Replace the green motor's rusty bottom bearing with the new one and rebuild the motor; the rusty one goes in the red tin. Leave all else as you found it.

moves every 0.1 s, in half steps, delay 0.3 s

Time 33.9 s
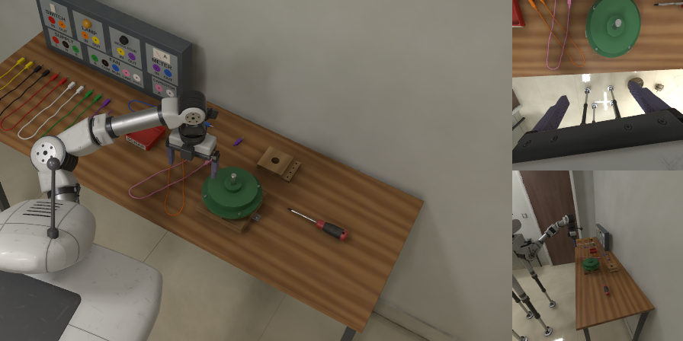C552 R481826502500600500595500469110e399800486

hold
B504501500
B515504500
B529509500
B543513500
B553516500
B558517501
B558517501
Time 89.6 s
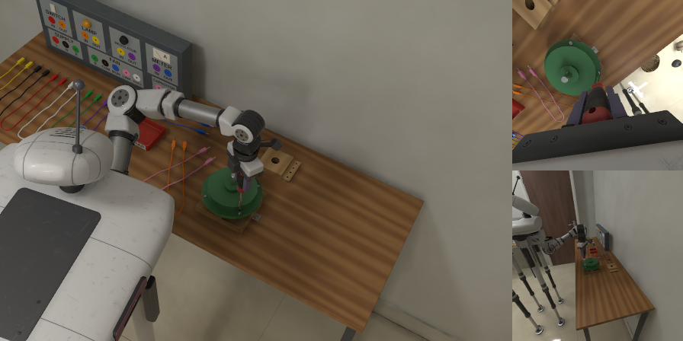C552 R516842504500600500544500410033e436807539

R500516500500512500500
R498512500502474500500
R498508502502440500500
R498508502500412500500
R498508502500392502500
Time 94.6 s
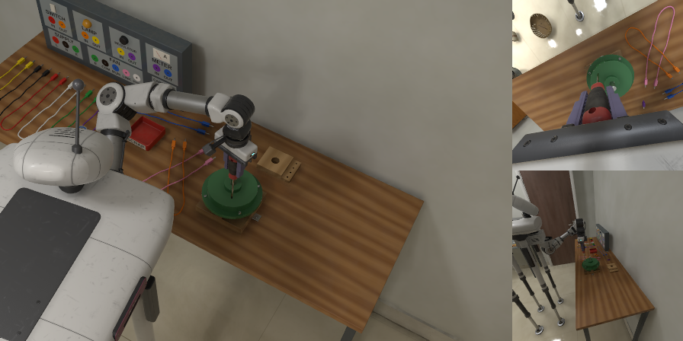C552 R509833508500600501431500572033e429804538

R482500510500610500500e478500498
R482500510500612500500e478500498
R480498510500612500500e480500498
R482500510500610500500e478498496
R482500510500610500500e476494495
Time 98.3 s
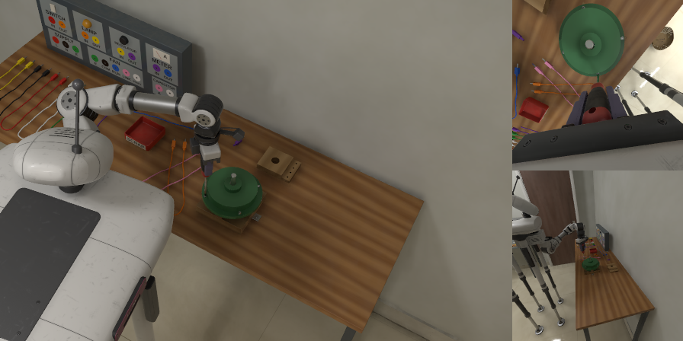C552 R490844518500600500539500408033e403805534

R500510500498378502500e500504502
R500510498500378500500e498508504
R500510498500380500500e496504500
R500510498498380500500e496502500
R500510498498378500500e498508504
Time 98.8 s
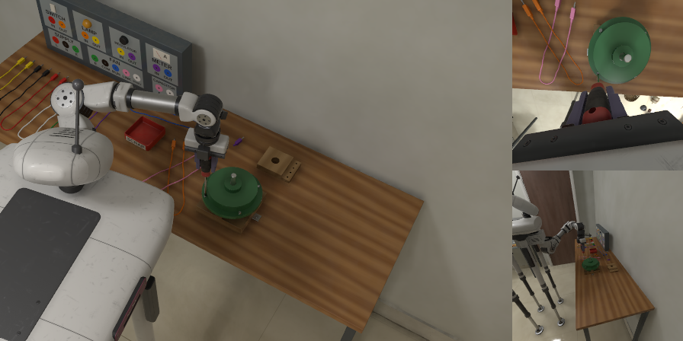C552 R490844518500600500600500490033e402799531

R500510498500378500500e498506502
R502510498500380500500e498502500
R502510500498380500500e498506502
R502510500498380498500e498506502
R502510500500378498500e500510504
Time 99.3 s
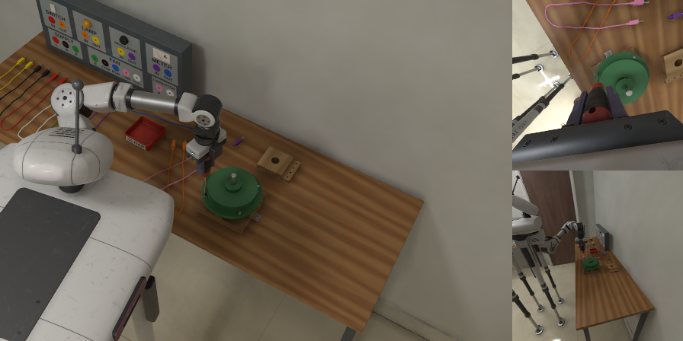C552 R490844517500600500556500583033e402799531

R502510498500378500500e500508504
R504510500500380500500e502510506
R502510500500380500500e500508504
R502510502500380498500e498502500
R502510502500378498500e498506502
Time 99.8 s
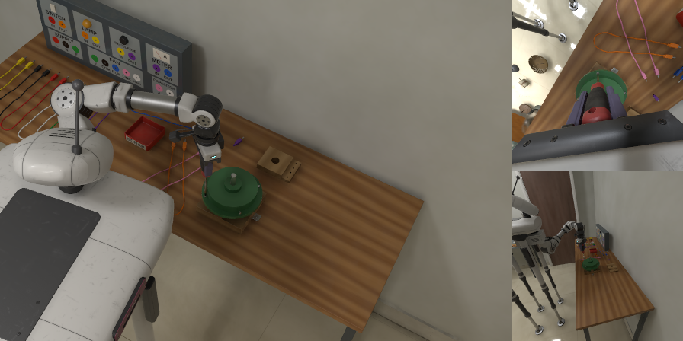C552 R490844517500600500454500589033e402799531

R502510502500386500500e500504502
R502510502500426500500e502504502
Re500504502
hold
hold
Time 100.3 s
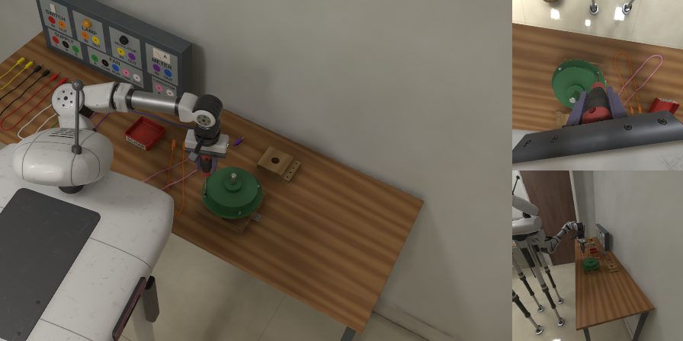C552 R490844517500600500400500504033e402800531

R502500500
R502492500502508500500
R500490500502548500500
R498492498500594500500
R500500500498618500500e515552526
R500500500500624500500e510534516
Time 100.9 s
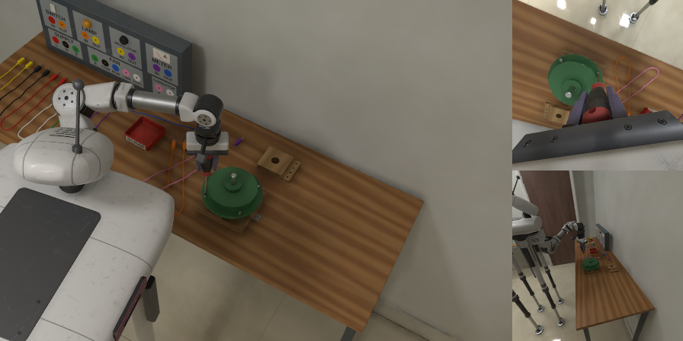C552 R490843517500600500400500493033e402799531

R498500500500624500500e500510504
R498498500500624500500e494490496
R500500500500624500500e494492496
R498500500500624498500e498504500
R498500500500624500500e498502500
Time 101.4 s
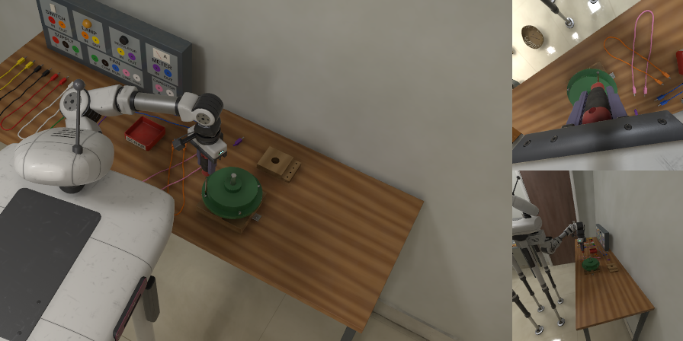C552 R490843517500600500439500579033e405808535

R498500502500624500500e498496498
R500500502500624500500e502504502
R500500502500624500500e502504502
R500500500500624500500e500498500
R500500500500624500500e500500500
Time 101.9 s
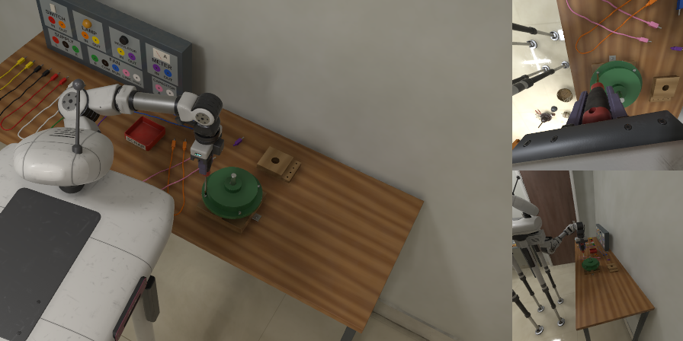C552 R490843517500600500544500590033e404807535

R500500500500624500500e502504502
R502500502500624500500e500498500
R502498502500624500500e500496500
R500500500500624500500e502504502
R500500500500624500500e502500500
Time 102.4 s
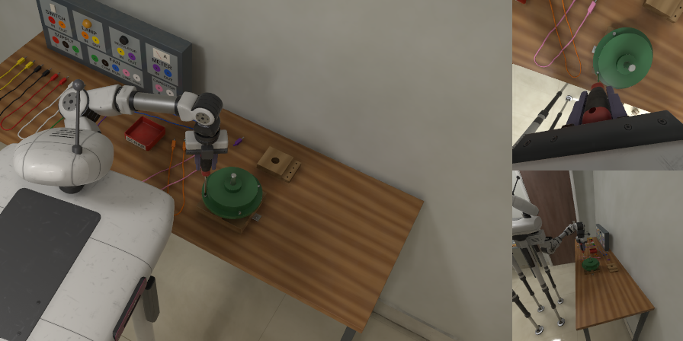C552 R490843518500600500600500501033e405808535

R502500500500620500500e504506504
R502500500500604500500e502502502
R502506500500582500500e502508504
R500510500500548500500
R500514500500512500500
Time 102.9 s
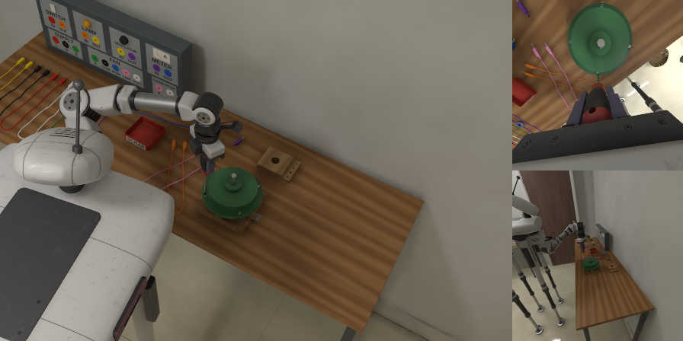C552 R490843518499600500546500411033e405808536

R500512500500472500500
R498510500500440500500
R498510500500410500500
R498508500500386500500e486460478
R500508500500376502500e488458478
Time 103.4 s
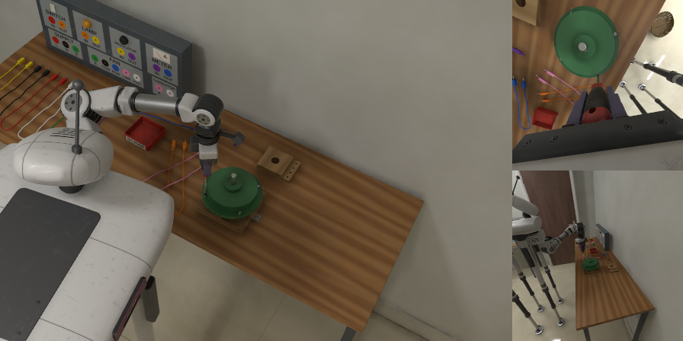C552 R490844518500600500517500401033e405809536

R500508500500374502500e492474486
R498508500498374500500e496496496
R498508500500374500500e496498498
R500508498500374500500e496494496
R500508498500372500500e498500498
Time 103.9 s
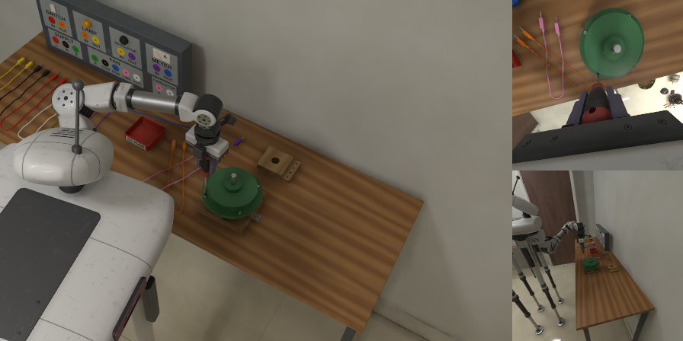C552 R490844518500600500590500457033e402799531

R500508498498372500500e500510504
R500508498498374500500e498508504
R502508498500374500500e498500500
R502508498500374500500e498500500
R502508500500372498500e500512506
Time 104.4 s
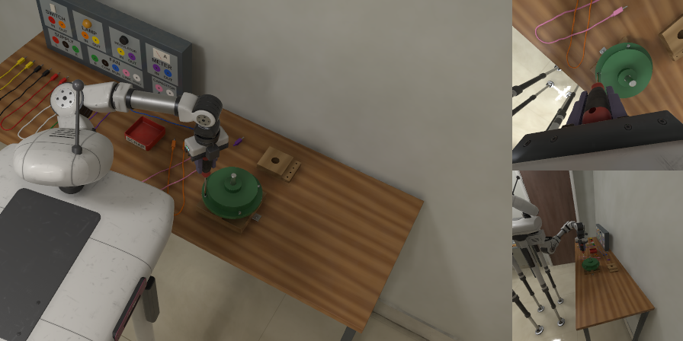C552 R490844518500600500579500562033e402799531

R502508500500372498500e498508504
R502508500500374498500e496500498
R502506500500374498500e498502500
R502506500500374498500e502512506
R502506500500374500500e502504502
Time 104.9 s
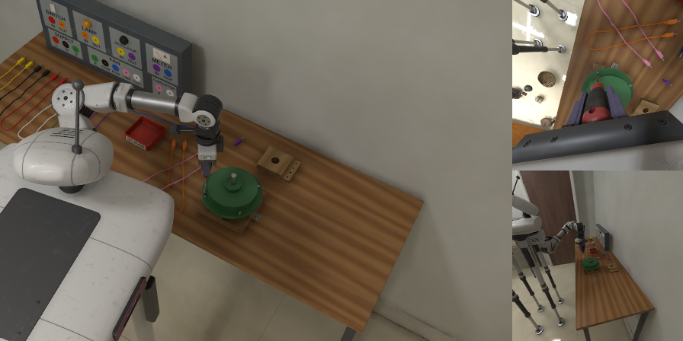C552 R490844517500600500479500598033e402799531

R502506502500374500500e500498498
R502504502500382500500e498494496
R502504502500422500500
hold
hold
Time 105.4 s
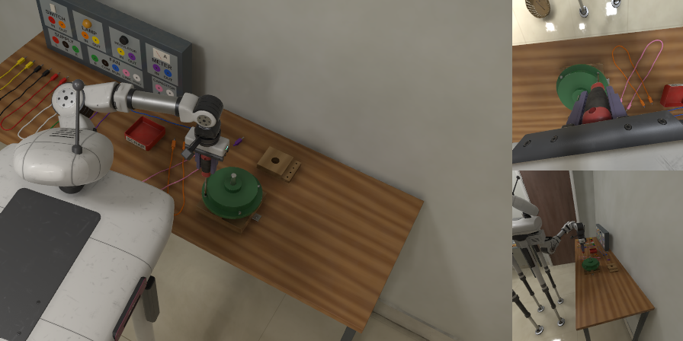C552 R490844517500600500403500525033e402799531

R500506500502498498500
hold
hold
R502498502
R502490502500508500500
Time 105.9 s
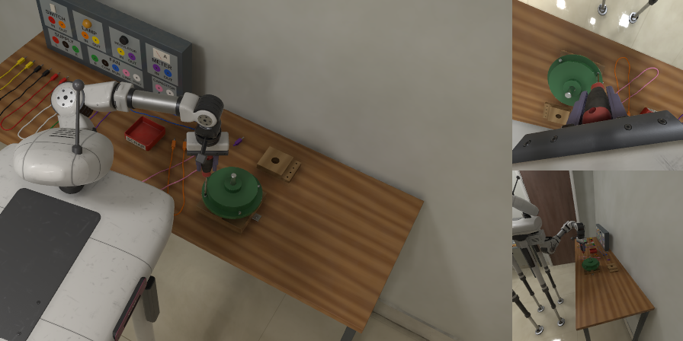C552 R490844517500600500400500492033e402798530

R500488500500548498500
R498494498500594498500e513554530
R498500500500618500500
R500502500500624500500e512536518
R500500498500624500500e502504502
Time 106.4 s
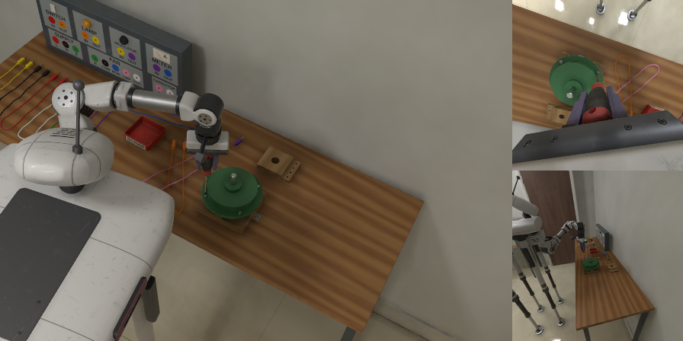C552 R490843517500600500400500505033e402799531

R498498500502624500500e500500500
R498498500500624500500e500504502
R498500500500624500500e498502500
R500500500500624500500e498496498
R500500502500624500500e500504502
